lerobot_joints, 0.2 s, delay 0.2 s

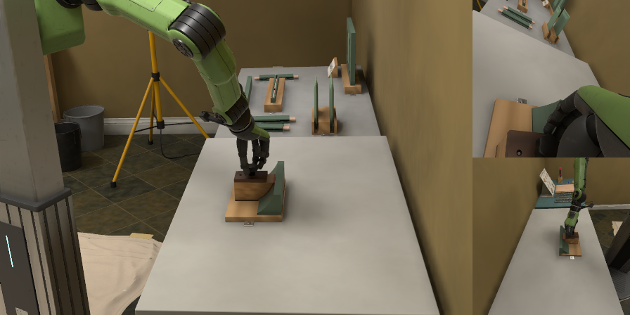R joints -53 73 107 -18 74, 291 -433 101, -1 0 -100, 100 -3 -1, 36, tips 14 20 124, 24 71 125, 7 72 125, -10 41 59. Torso joints 893. Base. Camera -1076 -1287 771, 78 51 -37, 53 -84 -5
{"j1.pos": -53.3, "j2.pos": 73.0, "j3.pos": 106.8, "j4.pos": -18.2, "j5.pos": 74.3, "grip.pos": 38, "thumb_x.pos": 14.1, "thumb_y.pos": 20.5, "thumb_z.pos": 124.5, "index_x.pos": 23.8, "index_y.pos": 71.4, "index_z.pos": 125.0, "middle_x.pos": 6.7, "middle_y.pos": 72.3, "middle_z.pos": 125.2, "ring_x.pos": -9.5, "ring_y.pos": 40.8, "ring_z.pos": 59.0, "t1.pos": 893.2, "forward.pos": 0.0, "left.pos": 0.0, "turn_left.pos": 0.0}

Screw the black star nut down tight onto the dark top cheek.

{"j1.pos": -54.7, "j2.pos": 75.4, "j3.pos": 100.6, "j4.pos": -0.5, "j5.pos": 61.3, "grip.pos": 37, "thumb_x.pos": 15.0, "thumb_y.pos": 21.4, "thumb_z.pos": 124.5, "index_x.pos": 23.8, "index_y.pos": 71.7, "index_z.pos": 124.9, "middle_x.pos": 6.6, "middle_y.pos": 72.7, "middle_z.pos": 125.1, "ring_x.pos": -9.5, "ring_y.pos": 39.8, "ring_z.pos": 65.0, "t1.pos": 893.2, "forward.pos": 0.0, "left.pos": 0.0, "turn_left.pos": 0.0}
